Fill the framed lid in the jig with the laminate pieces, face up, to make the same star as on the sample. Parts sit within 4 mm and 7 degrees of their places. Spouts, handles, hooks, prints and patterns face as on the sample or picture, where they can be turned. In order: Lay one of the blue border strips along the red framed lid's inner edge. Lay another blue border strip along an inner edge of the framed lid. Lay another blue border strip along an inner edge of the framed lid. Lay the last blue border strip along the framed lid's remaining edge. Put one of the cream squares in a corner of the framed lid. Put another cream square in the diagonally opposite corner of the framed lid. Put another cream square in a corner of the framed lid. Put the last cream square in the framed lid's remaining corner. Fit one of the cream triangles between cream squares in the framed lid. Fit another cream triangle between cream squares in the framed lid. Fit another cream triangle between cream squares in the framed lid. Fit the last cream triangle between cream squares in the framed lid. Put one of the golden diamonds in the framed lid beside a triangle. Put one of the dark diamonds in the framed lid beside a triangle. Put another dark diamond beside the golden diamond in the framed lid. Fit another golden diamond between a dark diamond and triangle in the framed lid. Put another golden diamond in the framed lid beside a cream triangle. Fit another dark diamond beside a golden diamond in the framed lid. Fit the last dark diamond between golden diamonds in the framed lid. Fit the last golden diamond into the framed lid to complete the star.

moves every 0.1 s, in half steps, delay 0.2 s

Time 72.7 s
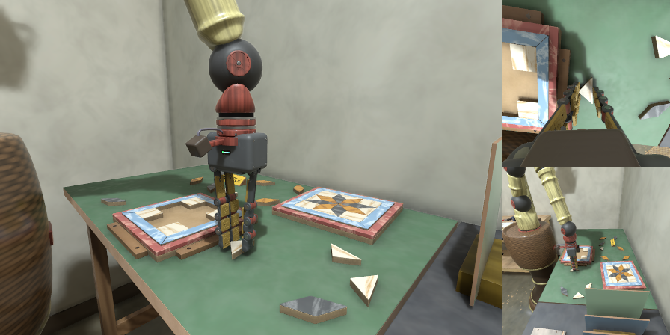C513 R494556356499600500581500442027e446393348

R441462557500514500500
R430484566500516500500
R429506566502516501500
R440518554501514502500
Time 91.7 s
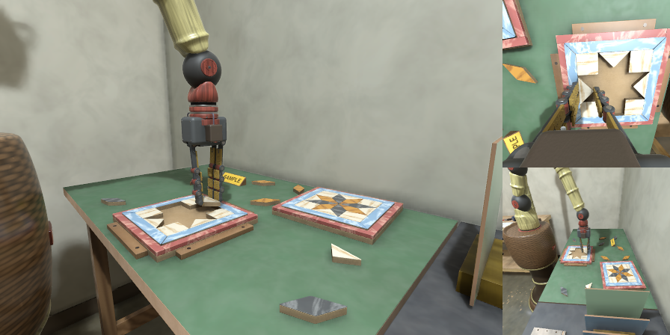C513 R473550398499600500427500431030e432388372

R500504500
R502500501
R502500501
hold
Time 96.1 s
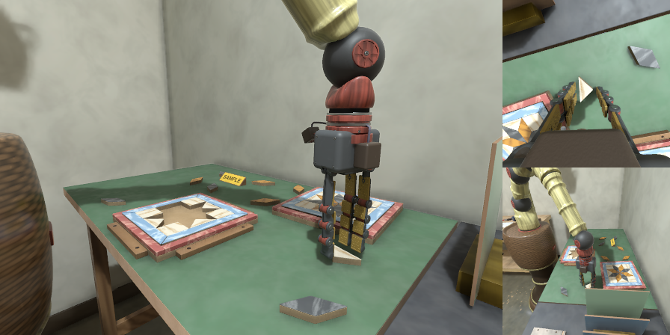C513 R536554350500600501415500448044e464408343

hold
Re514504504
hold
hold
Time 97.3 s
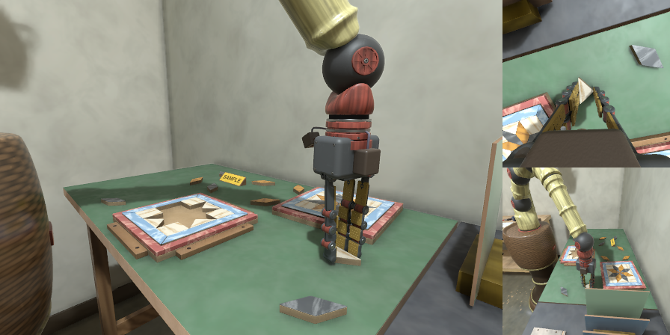C513 R536556350500600501414500448030e465409343

R466448518500480500500
R440448531500466500500
R417458546499454502500
R400474556498444501500
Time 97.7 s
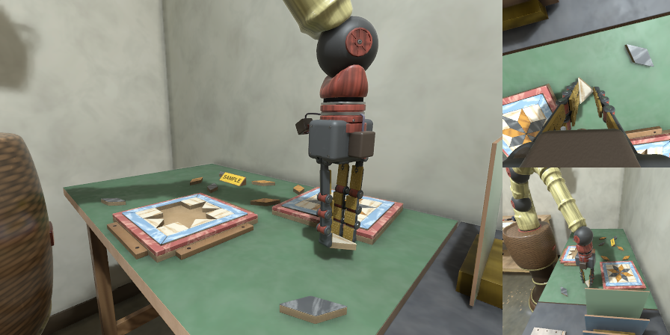C513 R534551351500600501417501444030e461403344

R392488562499436502500
R388496563499434502500
R388498563501434502500
R387498565501432502500
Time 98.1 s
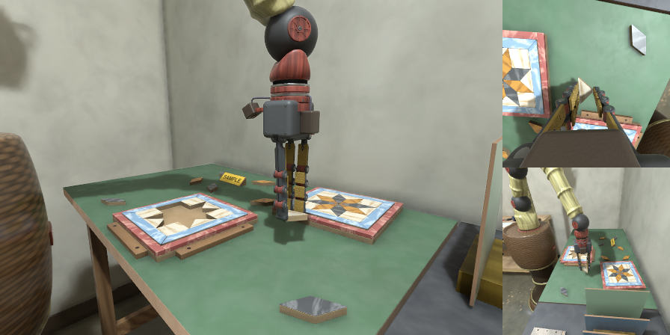C513 R513543363500600500448500414030e449392350

R387498565501432502500
R387498565502434501500
R385500565502434501500
R387506565499434502500
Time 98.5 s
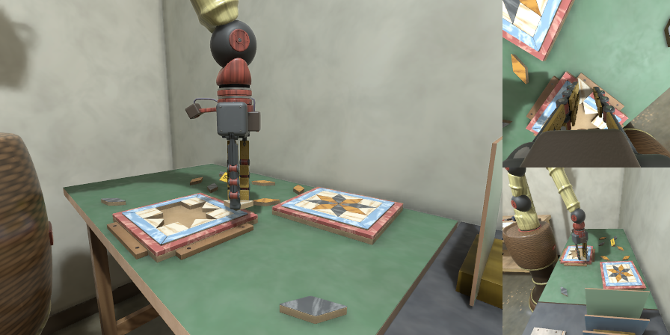C513 R489543377500600500496500400030e437385358

R390512562499434502500
R402518557501440502500
R417522546501450502500
R442518532501466502500
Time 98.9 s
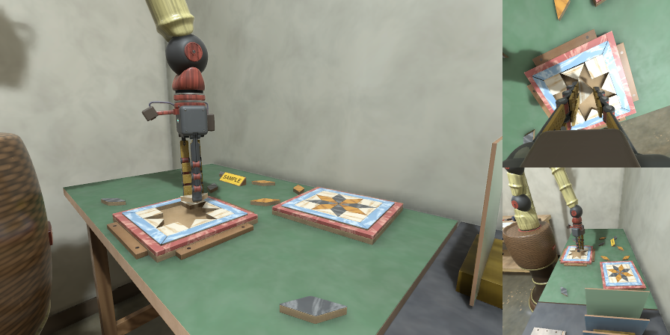C513 R466545391500600499544499410030e426382367

R464512519501480502500
R483504508502490501500
hold
R501498498502500501500
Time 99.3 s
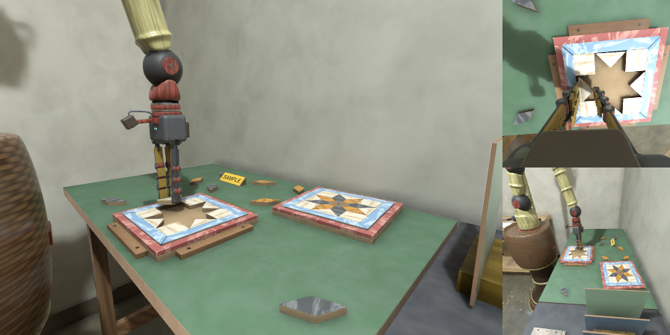C513 R452549399500600499567499426030e421383374

hold
hold
hold
hold
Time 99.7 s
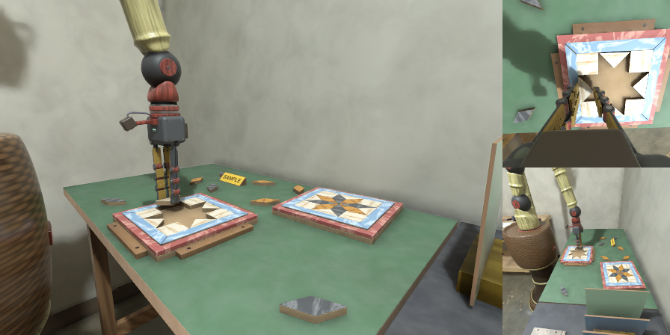C513 R452550399500600500568500427030e421383374

R499496496
R502496494
hold
R501498498
hold
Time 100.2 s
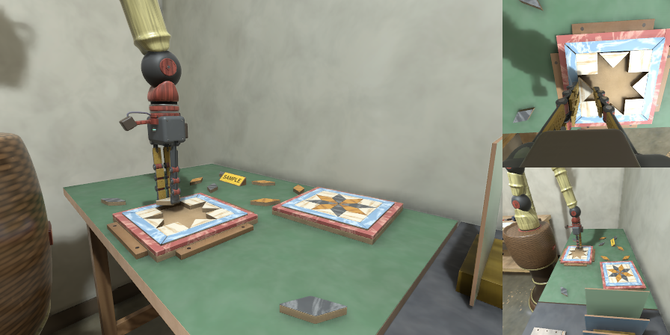C513 R452549399500600500568500427030e421383374

hold
R499500498
R499504498500498500500
R499506498
R499506498
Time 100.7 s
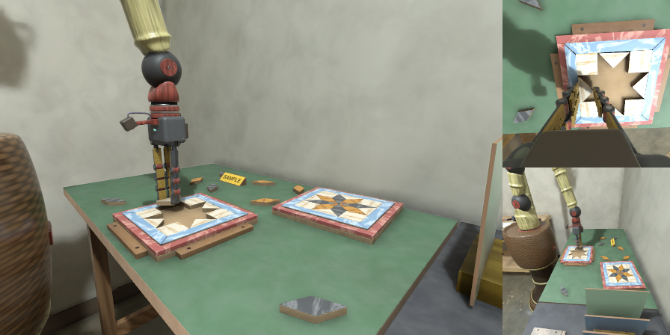C513 R452550399500600500568500427030e422383374

R499506498
R498504499
hold
R496500499
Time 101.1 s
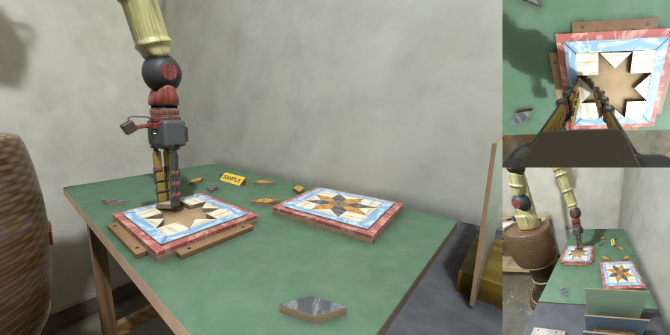C513 R452552399500600500569500428030e423385375

hold
hold
hold
R501498498500500500514
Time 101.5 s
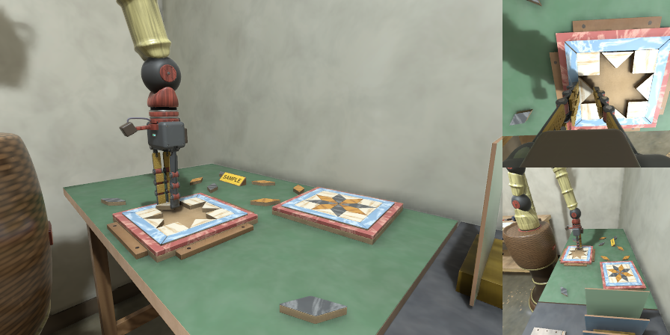C513 R451552399500600500569500428030e423385376

hold
hold
hold
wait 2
R499492498
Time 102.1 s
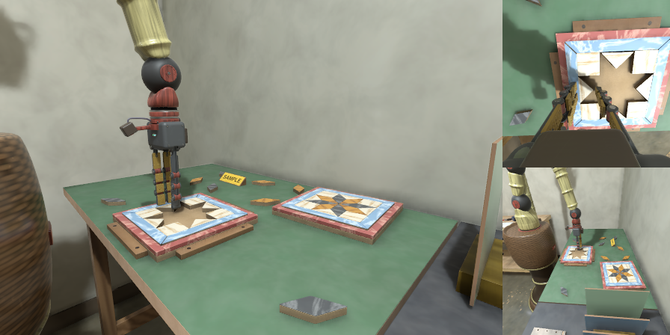C513 R451552399500600500569500428039e423385376

R499486498
R498476506
R499468520
R501464544500498500500
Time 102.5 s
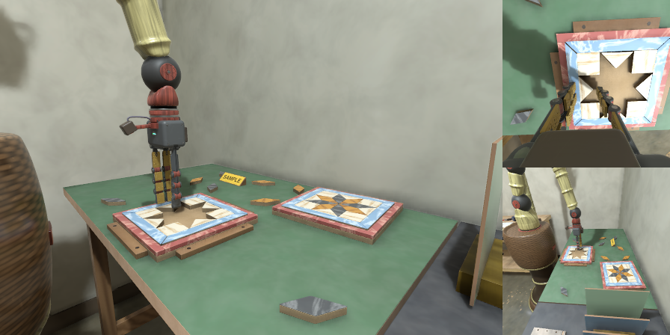C513 R451552399500600500569500428044e422384375

R500466568
R499476589499498502500
R499486603502498501500
R500494610502498501500
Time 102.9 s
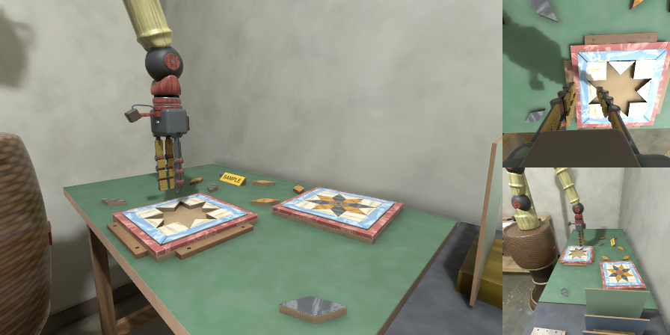C513 R451545408500600499570500428044e418381377

R499496612502496501500
R499498612
R499498612502498501500
R499504612502498501500
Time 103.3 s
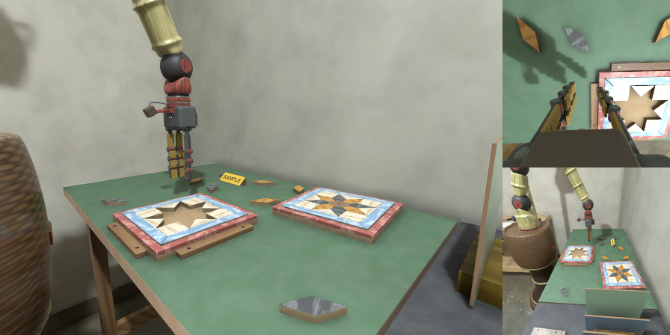C513 R451544432500600499571499430044e416386389

R499516612
R499530603502498501500
R501536589
R501534566504498499500
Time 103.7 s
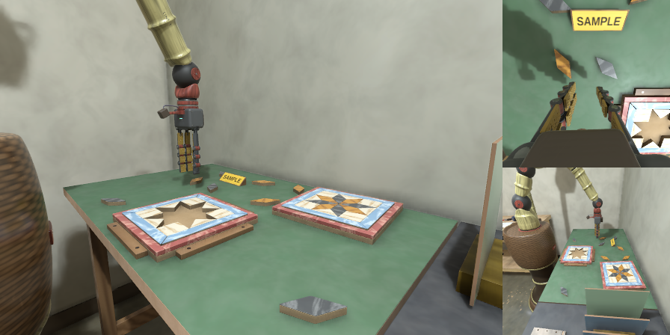C513 R451546457500600498572499431044e416394402

R499526543504498499500
R499514520
R501504504
hold
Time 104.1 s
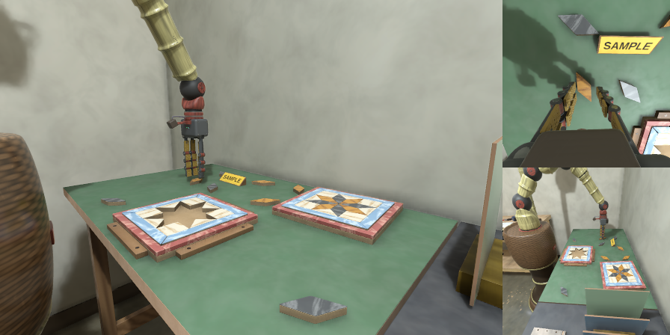C513 R451553473500600499573499432044e417405412

hold
hold
R501506498500500500483
R501512498
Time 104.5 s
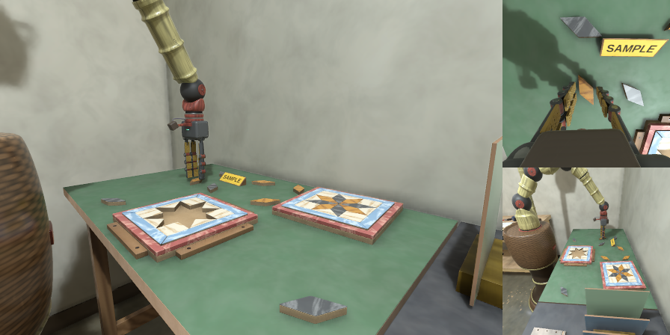C513 R451554474500600500573500432044e417406413

R499510496
hold
hold
hold
